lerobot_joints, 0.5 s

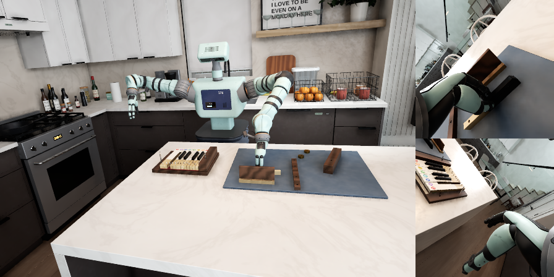R joints 135 119 -118 122 116 -70 33, 408 -391 1121, 0 0 -100, 97 25 0, 81, tips 13 -10 103, 20 89 104, 5 90 105. L joints 104 63 -122 82 85 -35 73, 630 325 945, 0 0 -100, -99 -12 0, 6, tips 12 -30 105, 20 -48 106, 5 -49 105. Torso joints 261. Base. Camera 1664 453 1450, -90 -30 -33, -29 95 -8
{"right_j1.pos": 134.8, "right_j2.pos": 119.3, "right_j3.pos": -117.7, "right_j4.pos": 122.1, "right_j5.pos": 115.9, "right_j6.pos": -69.9, "right_j7.pos": 32.7, "right_grip.pos": 100, "right_thumb_x.pos": 12.7, "right_thumb_y.pos": -10.3, "right_thumb_z.pos": 103.3, "right_index_x.pos": 19.9, "right_index_y.pos": 88.9, "right_index_z.pos": 104.4, "right_middle_x.pos": 5.3, "right_middle_y.pos": 89.8, "right_middle_z.pos": 105.2, "left_j1.pos": 104.0, "left_j2.pos": 62.8, "left_j3.pos": -122.4, "left_j4.pos": 82.1, "left_j5.pos": 85.1, "left_j6.pos": -34.6, "left_j7.pos": 72.8, "left_grip.pos": 8, "left_thumb_x.pos": 12.5, "left_thumb_y.pos": -30.0, "left_thumb_z.pos": 104.6, "left_index_x.pos": 20.1, "left_index_y.pos": -48.4, "left_index_z.pos": 105.6, "left_middle_x.pos": 5.0, "left_middle_y.pos": -49.1, "left_middle_z.pos": 104.9, "t1.pos": 261.1, "forward.pos": 0.0, "left.pos": 0.0, "turn_left.pos": 0.0}

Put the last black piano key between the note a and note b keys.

{"right_j1.pos": 134.8, "right_j2.pos": 119.3, "right_j3.pos": -117.7, "right_j4.pos": 122.1, "right_j5.pos": 115.9, "right_j6.pos": -69.9, "right_j7.pos": 32.7, "right_grip.pos": 100, "right_thumb_x.pos": 12.4, "right_thumb_y.pos": -10.4, "right_thumb_z.pos": 102.7, "right_index_x.pos": 20.0, "right_index_y.pos": 89.0, "right_index_z.pos": 104.4, "right_middle_x.pos": 5.7, "right_middle_y.pos": 90.0, "right_middle_z.pos": 105.0, "left_j1.pos": 106.8, "left_j2.pos": 64.7, "left_j3.pos": -121.6, "left_j4.pos": 83.3, "left_j5.pos": 89.4, "left_j6.pos": -37.6, "left_j7.pos": 69.7, "left_grip.pos": 0, "left_thumb_x.pos": 13.6, "left_thumb_y.pos": -41.7, "left_thumb_z.pos": 100.7, "left_index_x.pos": 18.9, "left_index_y.pos": -41.6, "left_index_z.pos": 103.5, "left_middle_x.pos": 4.5, "left_middle_y.pos": -44.2, "left_middle_z.pos": 102.9, "t1.pos": 261.2, "forward.pos": 0.0, "left.pos": -0.1, "turn_left.pos": 0.0}
